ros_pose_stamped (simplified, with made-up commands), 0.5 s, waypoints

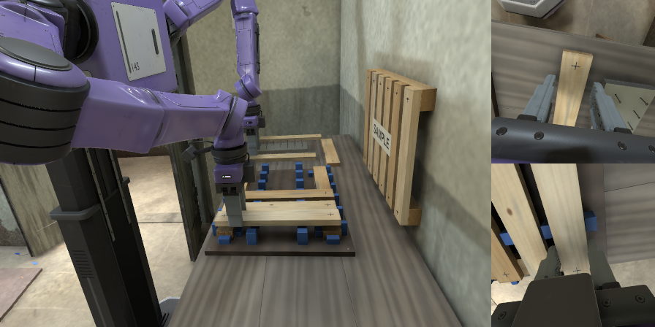R 339 -162 863, 0 1 -100, 2 -100 -1, 39. L 311 306 841, 1 0 -100, 1 100 0, 48. Base. Camera 476 -708 1193, -18 91 -36, 98 16 -10
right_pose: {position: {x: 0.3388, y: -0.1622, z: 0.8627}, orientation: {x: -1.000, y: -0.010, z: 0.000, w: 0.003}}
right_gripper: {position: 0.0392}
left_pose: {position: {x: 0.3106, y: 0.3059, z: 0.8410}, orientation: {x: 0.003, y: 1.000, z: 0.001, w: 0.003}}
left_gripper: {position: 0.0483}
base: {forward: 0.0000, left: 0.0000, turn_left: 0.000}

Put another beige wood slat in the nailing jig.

right_pose: {position: {x: 0.3407, y: -0.1614, z: 0.8500}, orientation: {x: -1.000, y: -0.010, z: -0.001, w: 0.003}}
right_gripper: {position: 0.0003}
